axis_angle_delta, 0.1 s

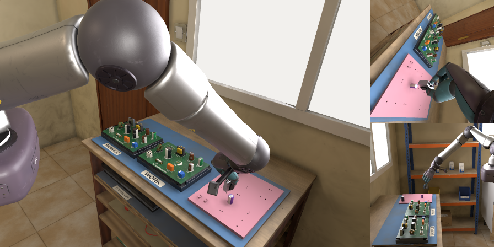R 625 -81 938, 50 7 -87, -15 99 0, 2, tips 15 34 124, 16 58 126, 7 44 66, -10 42 59, -22 40 53. Camera 215 -527 1407, 43 78 -45, 89 -46 6

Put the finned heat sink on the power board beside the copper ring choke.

position: -0.5 5.7 0.2; rotation: 0.04 -0.01 -1.00 12.5; gripper: 0.0; thumb: 0.0 0.6 -0.1; index: 0.1 -0.7 -0.2; middle: 0.0 0.0 0.0; ring: 0.0 0.0 0.0; little: 0.0 0.0 0.0
